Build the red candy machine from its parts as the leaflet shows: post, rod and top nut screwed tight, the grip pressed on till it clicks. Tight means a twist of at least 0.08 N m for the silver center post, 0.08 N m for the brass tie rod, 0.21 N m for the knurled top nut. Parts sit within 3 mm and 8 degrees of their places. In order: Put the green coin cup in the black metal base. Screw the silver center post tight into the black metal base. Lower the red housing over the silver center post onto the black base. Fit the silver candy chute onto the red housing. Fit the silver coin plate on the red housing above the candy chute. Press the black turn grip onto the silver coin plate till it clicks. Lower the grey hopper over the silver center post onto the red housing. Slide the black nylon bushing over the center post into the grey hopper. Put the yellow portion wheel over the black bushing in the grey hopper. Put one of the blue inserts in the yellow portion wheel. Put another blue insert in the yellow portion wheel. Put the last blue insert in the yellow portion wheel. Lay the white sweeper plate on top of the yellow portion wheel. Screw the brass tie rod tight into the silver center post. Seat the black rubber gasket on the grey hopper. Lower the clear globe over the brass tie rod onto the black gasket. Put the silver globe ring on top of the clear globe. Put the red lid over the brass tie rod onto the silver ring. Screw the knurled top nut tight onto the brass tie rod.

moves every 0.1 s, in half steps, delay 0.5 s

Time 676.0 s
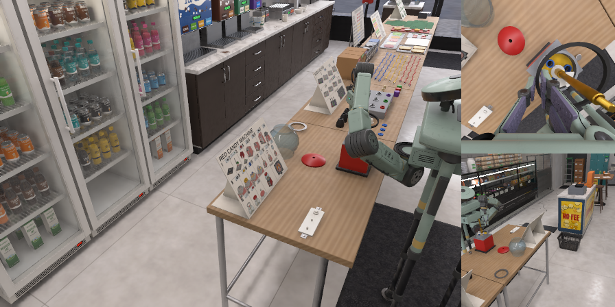C532 R635688604501600508597497526009e612665521

R500500500
hold
hold
hold
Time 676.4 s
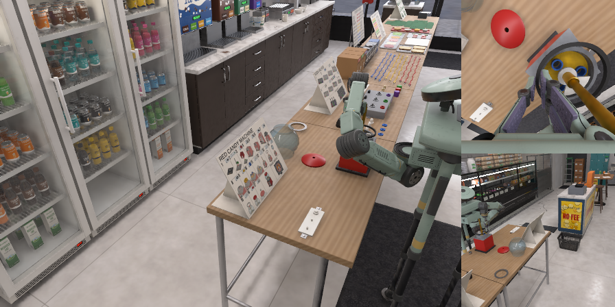C532 R635697604500600500597500526009e608670524

hold
R500504500
R500508500499500503500
R500512500
R500514500499500503500
R500510500
R500506500
hold
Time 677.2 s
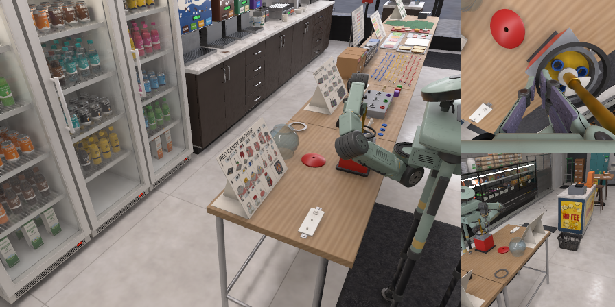C532 R635698604500600500597500526009e608670524

hold
hold
hold
hold
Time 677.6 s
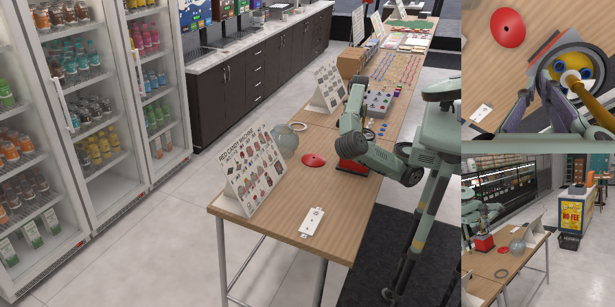C532 R635700604498600499597502526009e607670524

R500500500498500501510
hold
hold
hold
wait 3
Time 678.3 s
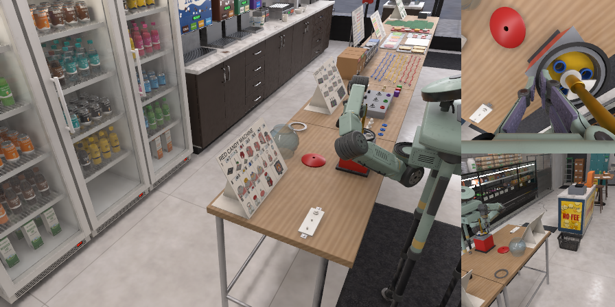C532 R635700604498600499597502526011e608670525

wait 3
R502500499
R502498499
R500494500
R500494500502500499500
R503496501504500492500
R504498501504500486500
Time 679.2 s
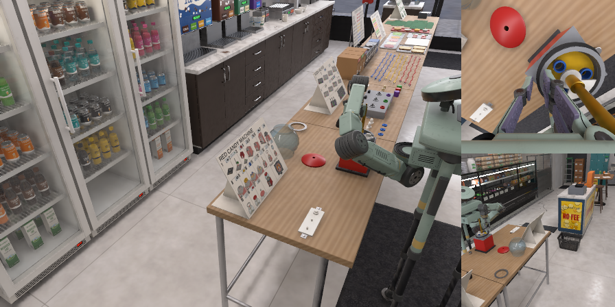C532 R635700604498600499597502526019e608670525

R504498501506496479500
R506498498507490477500
R506498492506480481500
R508500487504470492500
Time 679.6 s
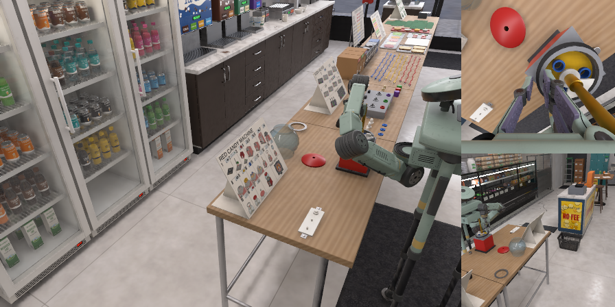C532 R636699604501600500597499526019e607670524

R510500484501464497500
R510500484500462500500
R508500485498462501500e520490470
R510500486500462500500e506504481
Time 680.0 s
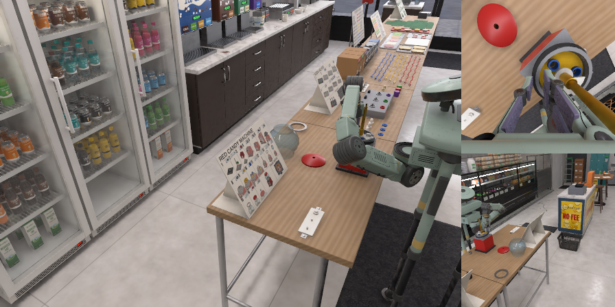C532 R637699603514599506592484535019e606675520

R512500486500462500500e508504480
R512500486500464500500e517494475
R511500488500468500500e510498484
R508500493499478498500e493510498
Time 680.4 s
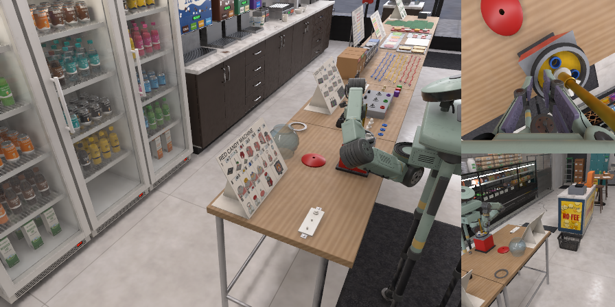C532 R638699600512599509581485556019e611672513

R503504497499488498500e489514504
R500508500
R500514500
R500518500
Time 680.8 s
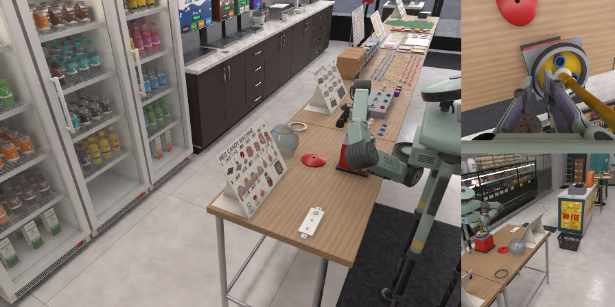C532 R641699597509599512564485575019e613672509

R500516500
R500510500
hold
R500502500
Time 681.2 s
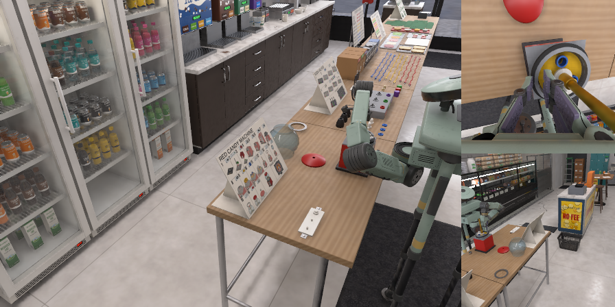C532 R641701597509599512560484579019e611674509

hold
hold
hold
R500490500
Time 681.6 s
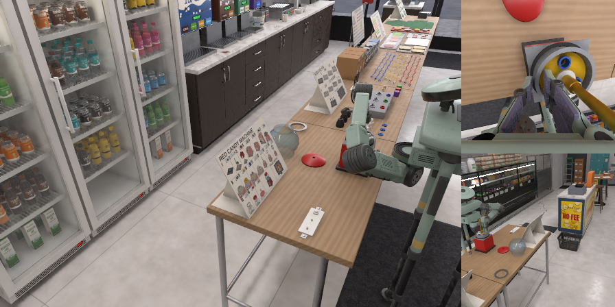C532 R641703597510599512560484579019e611675509

R498480501
R491468505501500502500
R477464514501498504540
R455472529501496508540
R432486543502494512540
R416498552502494514540
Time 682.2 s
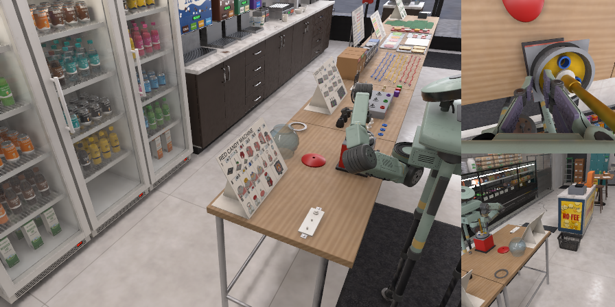C532 R641701597509599512560484579019e611675509

R408504555503494516540e485496538
R405504558503494516540e468516550
R405504558503492516540e469518552
R401506559504492518540
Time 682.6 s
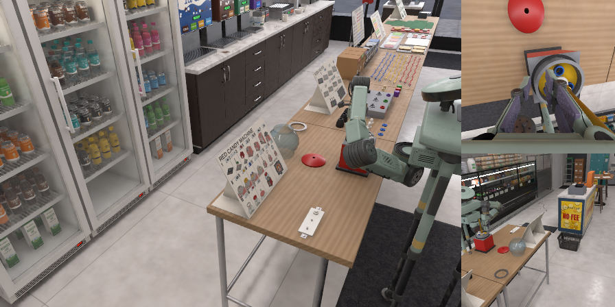C532 R632695602504599513559487580034e611671513

R403506559504492520540
R404504560506494519540
R405504558506494517533e480516549
R401504559506494517500e474528557
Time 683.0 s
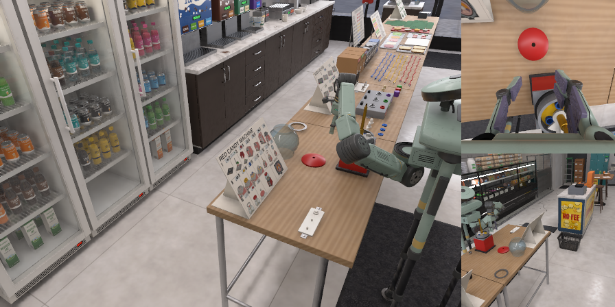C532 R613696614494599514556492582069e606672523

R401506559506492517500e480522555
R404506560506492519500
R407506557506494519500
R419512549505494515500
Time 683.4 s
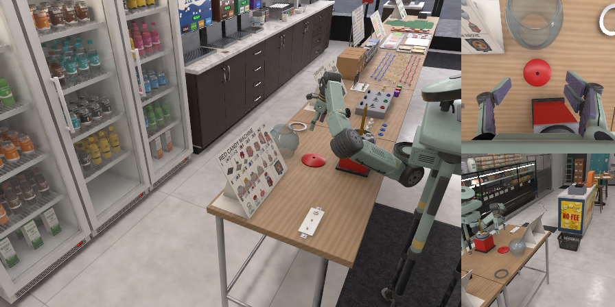C532 R590697627480597516552496585109e604672533

R437518539504496513500
R460520526e489520518
R481518512e487526506
R495512504e489522504
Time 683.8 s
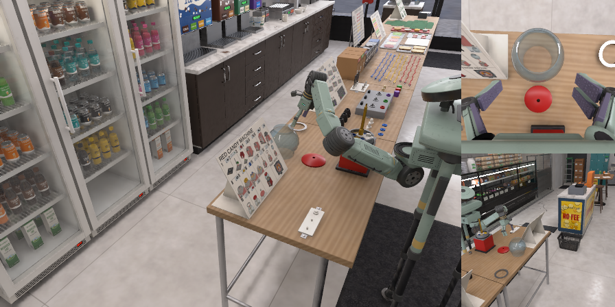C532 R571698639469593518548499588120e601675544

Re492518501
R500500500
hold
hold
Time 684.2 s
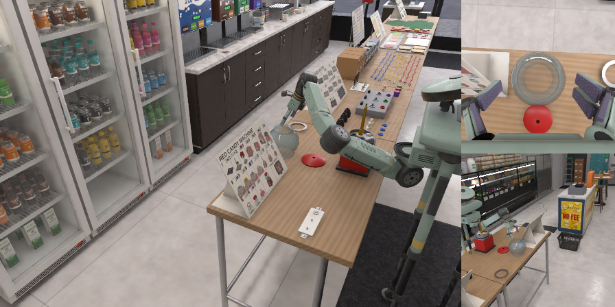C532 R563702643465592518547500588120e599679549

hold
R500508500
R498518501503498501500
R498532501
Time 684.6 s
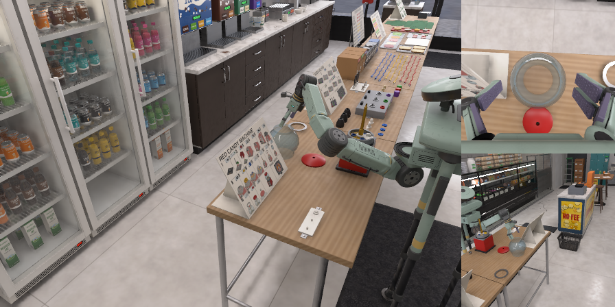C532 R563702644464591519547500588120e598681550

R497542499
R497542499
R498534501
R501522502
R500514500
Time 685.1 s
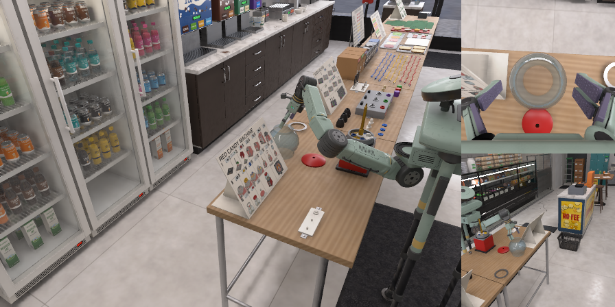C532 R563707644463591519546500589120e597682548

hold
hold
R500500500500500500474
hold
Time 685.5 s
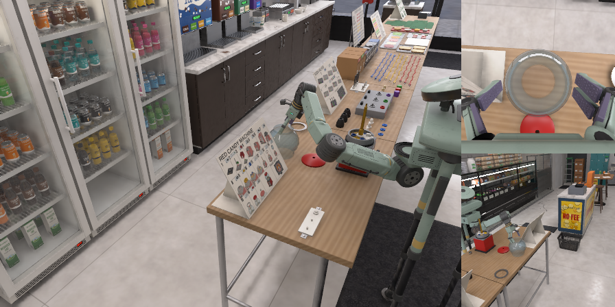C532 R563713644463591519546500589120e596686547

hold
hold
R500500500
hold
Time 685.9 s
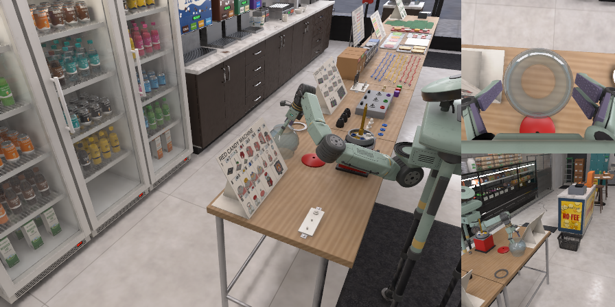C532 R563714644463591519546500589117e596686546

hold
hold
hold
hold
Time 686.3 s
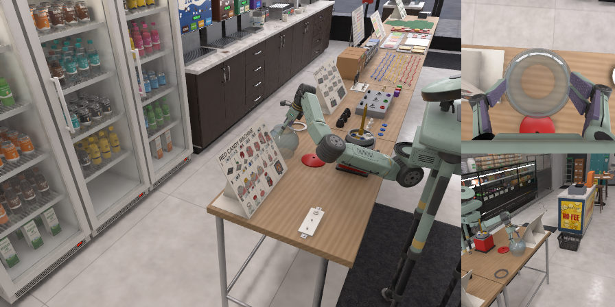C532 R563714644464591520546499589106e596686546

R500492500
R500480500
R502454499500502500500
R507432496499506498500
R522418482499516498500
R536416467497528497500
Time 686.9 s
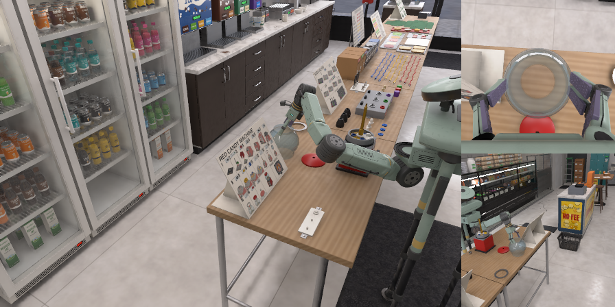C532 R563713644464591519546500589106e596686546

R552424452497538497500e509486461
R565432441498544494500
R571438435499546496500
R571440433499546496500
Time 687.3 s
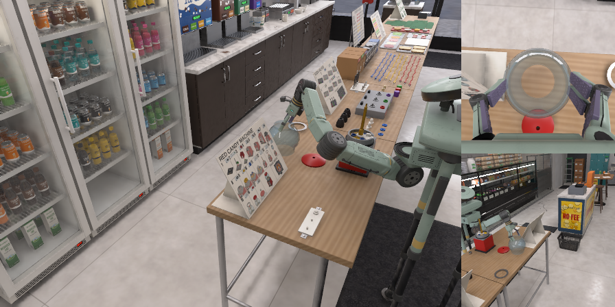C532 R564704643466592520549500587106e598681547

R571442433501548496500
R571440433501548497500
R569440434504546499500e513496456
R571440435504546501500e519488454
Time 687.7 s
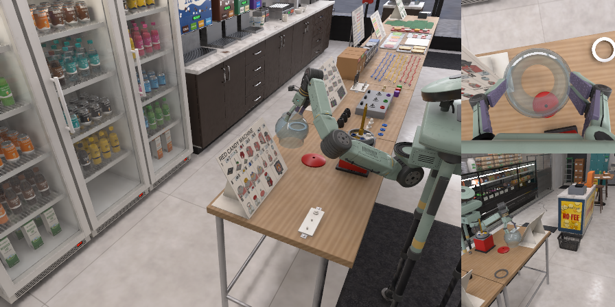C532 R577687631476593528574499567106e600678538

R575440432506548500500e519490454
R573440432506546500500e524484452
R571440433509546501500e523488455
R571438435511546503500e529484453
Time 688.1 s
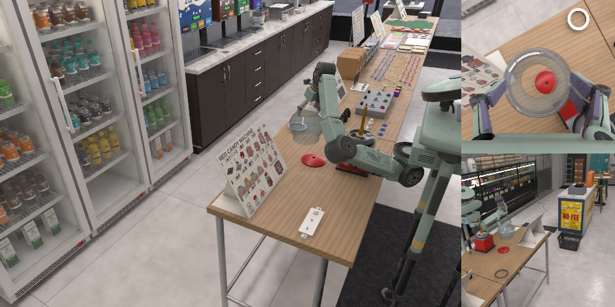C532 R592674617488593536592497538106e602678528

R571438435514546504500e521492462
R571440433514544504500e515496474
R571440433516544505500e520494470
R573438432516544505500e520492472
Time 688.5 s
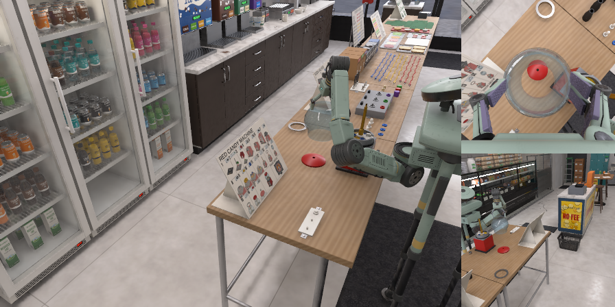C532 R607662603500590543600497505106e606675518

R573438432519542506500e512492486
R571440435519542506500e511494488
R569442440521542508500e515490487
R568444449521538508500e514488491
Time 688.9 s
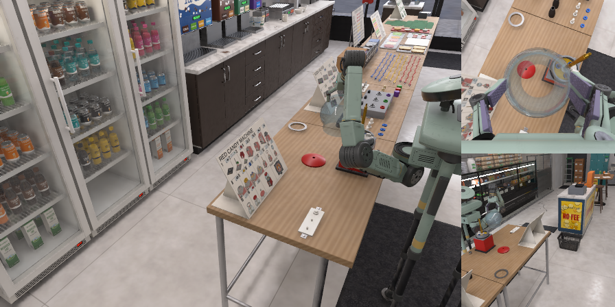C532 R620651591511586549597501476106e611674511

R556456480519530506500e506488504
R545470515514524506500
R528486554509514501500
R515498579504506501500
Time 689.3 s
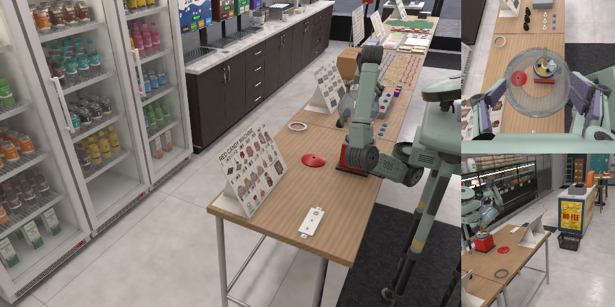C532 R637637576524579556583514445106e614672508

R509508587498502501500
R507516582492500501500
R504532572484500501500
R503550562475500502500e494488546
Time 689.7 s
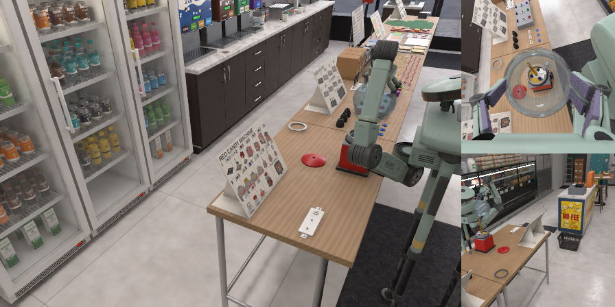C532 R647630578531575559571523434106e614669512

R503562554467498502500e493490549
R503568547465498503500
R504564539472500503500
R502558527480500502500
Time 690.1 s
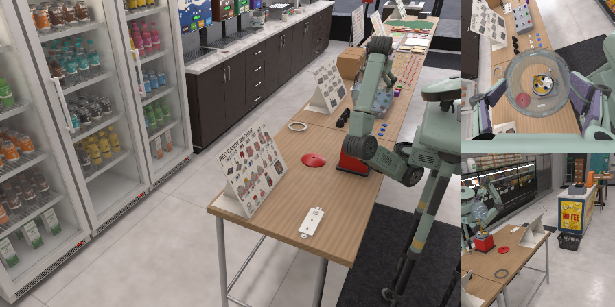C532 R649634595531579553570519431106e613665521

R500542515488500502500
R499522504
R500508500
R500502500
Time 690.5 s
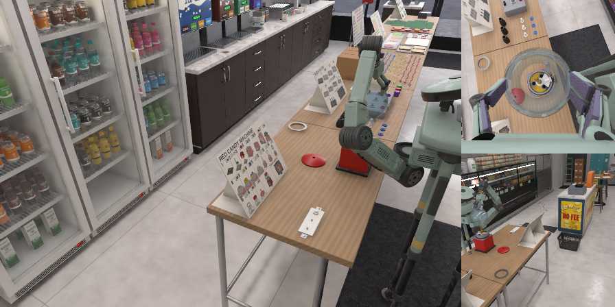C532 R649648605529589534570503429106e611663530

hold
hold
hold
hold
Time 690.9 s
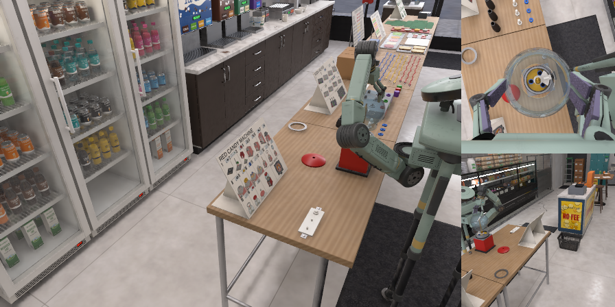C532 R649655607529591529570500429106e610664531

hold
R500506500
R500518500
R500532500499500498500
R500540500
R500538500
R500532500
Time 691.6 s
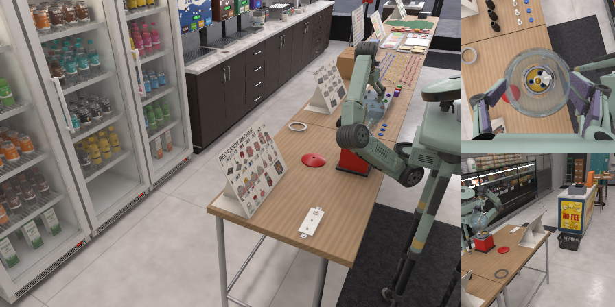C532 R649656607529591529570500429106e610664531

R499522498
R499514498
R500508500
hold
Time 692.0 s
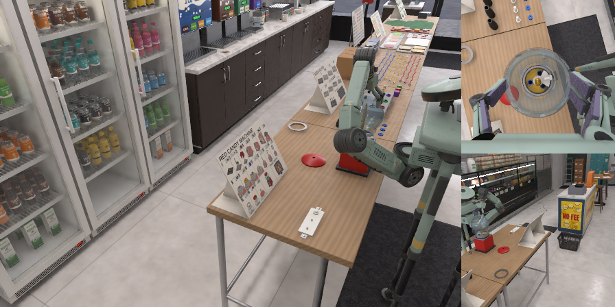C532 R649664608529591529570500429106e607669529

R500500500
hold
hold
hold
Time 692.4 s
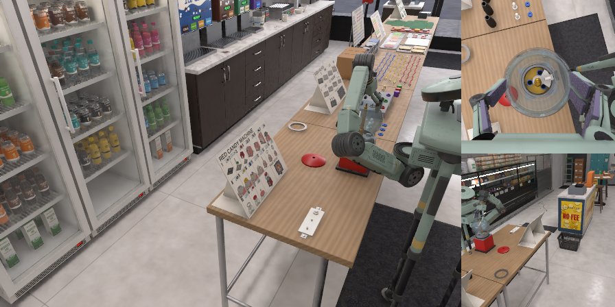C532 R649667608529591529570500429106e606671528

R500506500
R500514500
R500522500
R499524498
R499516498
R500508500
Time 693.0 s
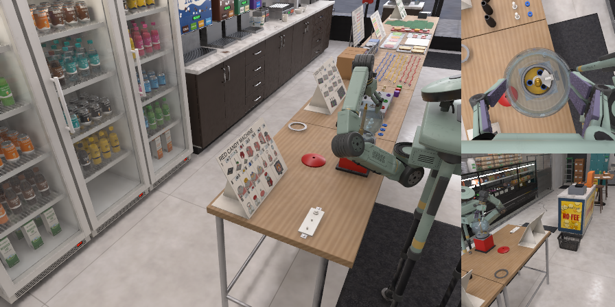C532 R649668608529591528570499429106e605672528

R500502500
R500500500498500501500
hold
hold
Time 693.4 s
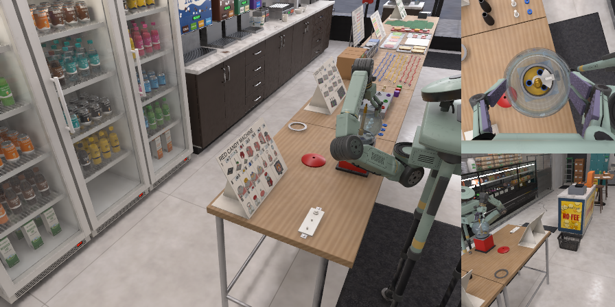C532 R649673608530591529570499429106e604675526

R499502498500500500513
hold
hold
hold
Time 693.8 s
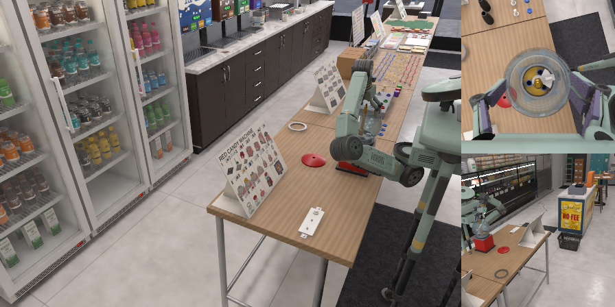C532 R650673608529591528570499429106e604674526

hold
hold
R500490500
R496480499500498500500
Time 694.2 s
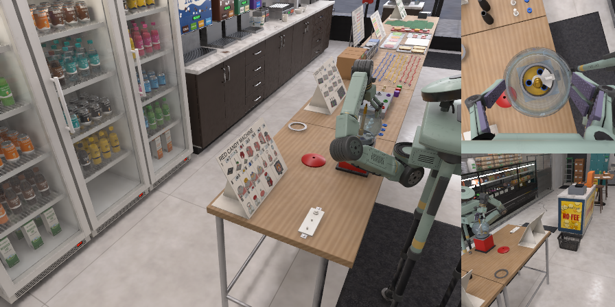C532 R649673607529591528570499429119e604675526

R483470493498490501500e515480489
R465466484496482501500e520478477
R438470472494470502500e523484461
R418478461494462502500
R406482455494454502500
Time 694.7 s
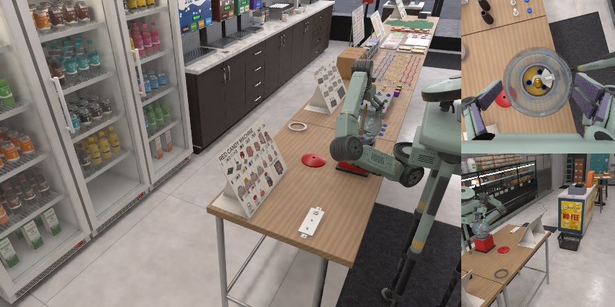C532 R649671607529591528571499429119e604674527

R403484454495454504500
R402488458495452504500
R401492461497452503500
R399500467499452503500
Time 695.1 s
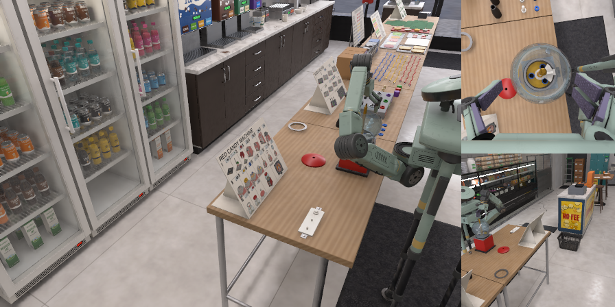C532 R637665602523593530583498445119e609671519

R397506474501452502500
R394512478501452502500
R396516479503452501500
R396516479505452503500
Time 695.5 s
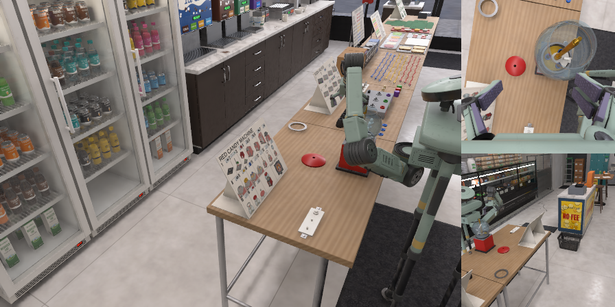C532 R619663594512594533596497472119e614670510

R406514482505458503500
R424512487505468503500
R449508493504478501500
R476504497503488501500
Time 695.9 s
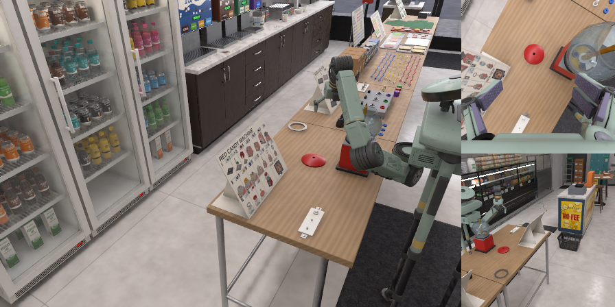C532 R598664588500594535600497506119e617671505

hold
hold
hold
hold
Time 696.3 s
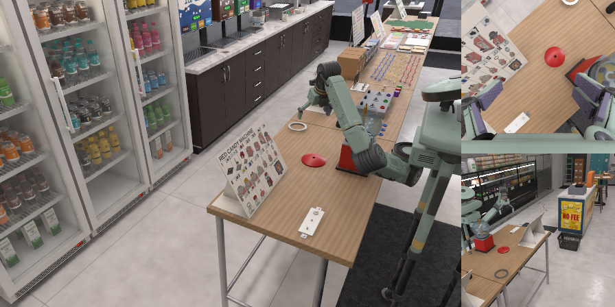C532 R580667584490592537594497533119e617672503

B499499500
B499497500
R500500500 B499493500
B499489500
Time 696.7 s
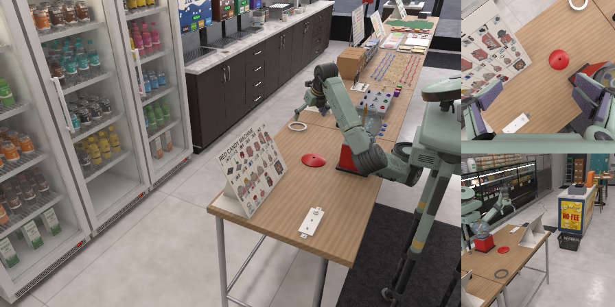C532 R579667584489592537594497535119e618672502

B498486500
B497482500
B496479500
B496476500
B496473500
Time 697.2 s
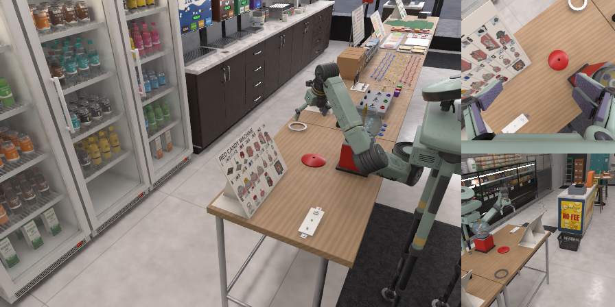C532 R580667586489592537594497535119e619672504

B496470500
B495467500
B494465500
B494461500
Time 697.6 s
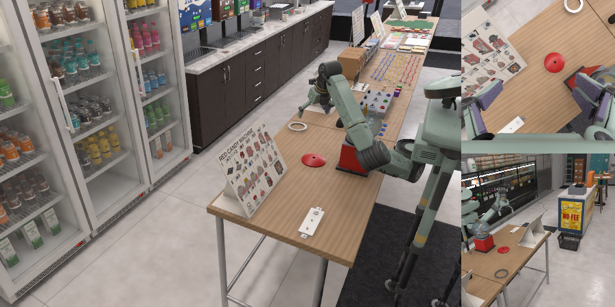C532 R586667593489592537594497535119e625672511

B494460500
B494459500
B493457500
B493456500
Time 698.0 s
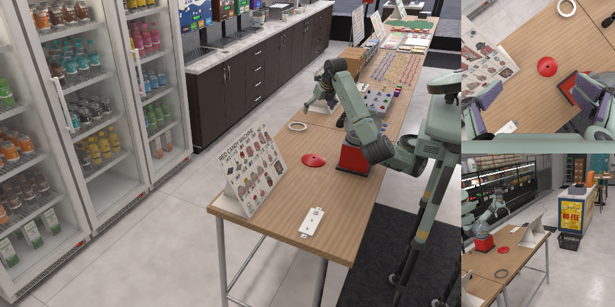C532 R596667605489592537594497535119e633672522

B493455499
B493453500
B493454500
B493454500
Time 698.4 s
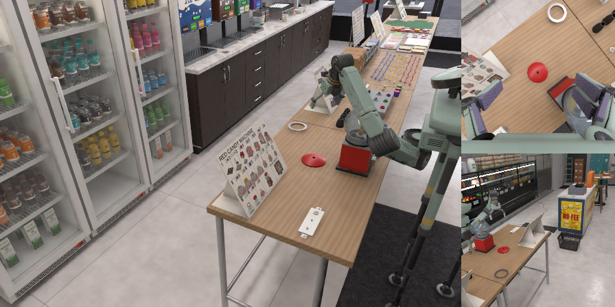C532 R607667619489592537594497535119e644672536

B493454500
B493454500
B493455500
B493456500
